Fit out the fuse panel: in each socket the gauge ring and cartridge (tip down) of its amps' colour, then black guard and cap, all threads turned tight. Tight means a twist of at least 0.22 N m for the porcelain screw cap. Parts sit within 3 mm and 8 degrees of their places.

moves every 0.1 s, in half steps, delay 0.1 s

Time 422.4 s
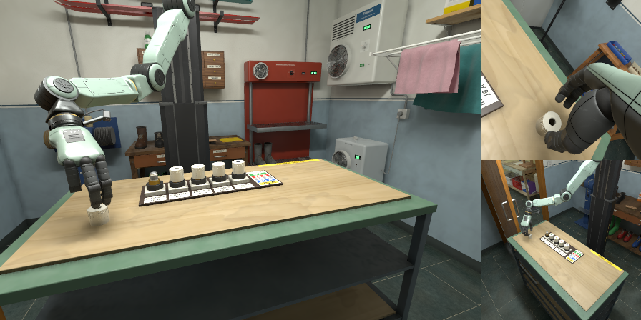C516 R411550373500600500569500428057t519518648i531594650m508594650r487548580e411477472

R497520501t500501500i500499500m500499499
R498528499500498500500t501508500i500496500m500496499r500500499
R498530499t500501500i500499500m500499500r500500501
R500524500t500501500i500499500r500500501
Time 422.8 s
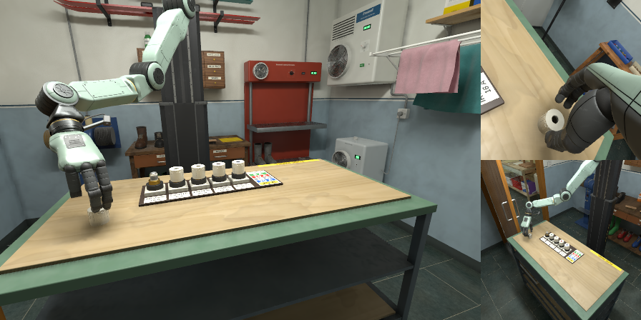C516 R410554373500600500570500428052t520520648i531592650m508592649r487548579e411476470

R500514500t500509499i500495500m500495500r500500498
R502506501t500500501i500499500m500500501r500500499
Rt500504500i500498500m500498500
R500500500t500496500i500502500m500502500r500500501
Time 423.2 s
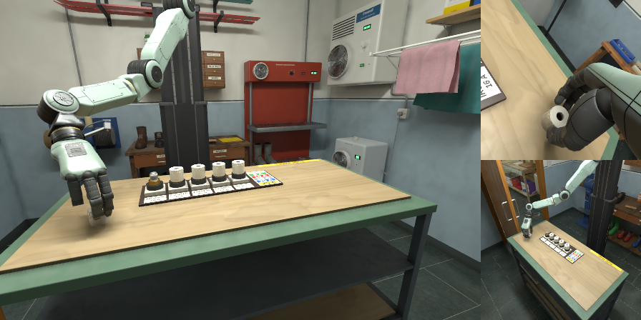C516 R410558373500600501570500428043t520527648i531588650m508588649r487548578e410475469

Rt500497500m500501500
Rt499500500i500499500m500499500
Rt500504500i500495500m500496500
Rm500495500
Rt500504500i500495500m500496500
Rt500503500i500495500m500496500
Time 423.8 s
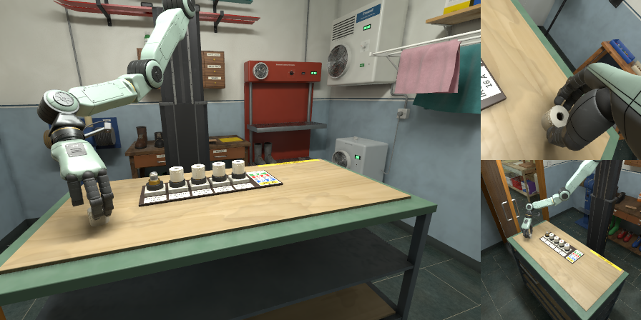C516 R410558373500600500570500428040t520526648i531585650m508586650r487548579e410475469

Rt500503500i500495500m500496500
Rt500499500i500499500m500501500
Rt500507499i500498499m500498499r500500499
Rt501514497i499495498m500495498r500500496
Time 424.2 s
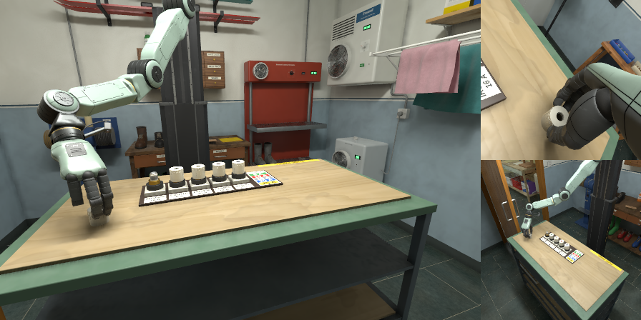C516 R410558373500600500570500428037t520527649i531582650m508584650r487548579e410475469

Rt501515497i499494498m500494498
R500496500m500494498r500500496
R502482501t501514497i499492499m500492498r500500497
R502462504r500500497
